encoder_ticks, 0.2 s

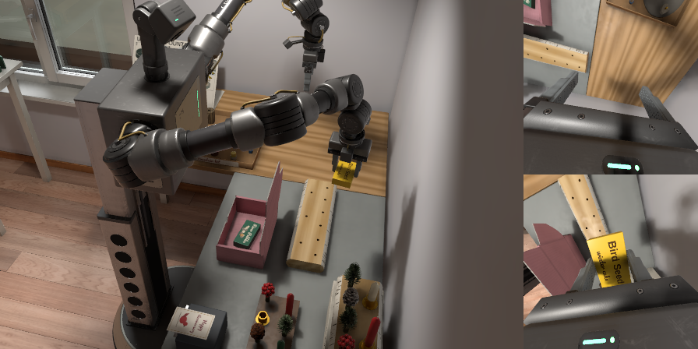R joints 114 -4 -111 66 -69 32 -97, 600 15 346, 2 14 -99, 99 -17 0, 54. L joints -29 132 35 116 -72 31 144, 440 416 403, -1 0 -100, 0 100 0, 110. Torso joints 820. Base. Camera 533 -1058 1229, -13 74 -66, 98 19 2
3340,2004,780,2802,1259,2410,948,54,1722,3546,2448,3364,1231,2404,3683,110,820,0,0,2048

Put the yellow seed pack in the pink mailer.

3344,2011,789,2822,1258,2400,960,52,1732,3541,2449,3376,1227,2403,3688,110,820,-32,0,2046
